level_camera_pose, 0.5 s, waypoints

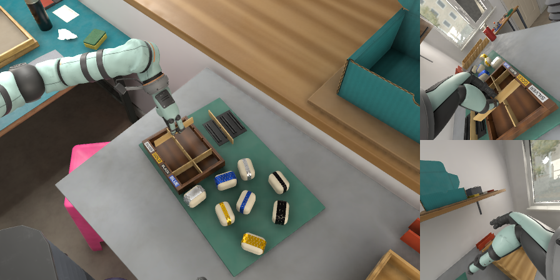R 7 464 90, 38 45 81, 92 -12 -37, 81, tips 13 -10 103, 18 89 104, 3 90 105. L -141 789 566, 5 100 -6, -62 8 78, 0, tips 13 -33 104, 18 -43 105, 3 -44 105. Base. Camera 863, -5 83 56, 100 6 0
R502616273538545581592488463081t500500500i500500500m500500500 L465697391505600494438508578000t500500500i500500500m500500500 B500500500

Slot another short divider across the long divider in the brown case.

R502616272538545581592488463081 L464700391505600493443508582000t502487495i499509496m501504498
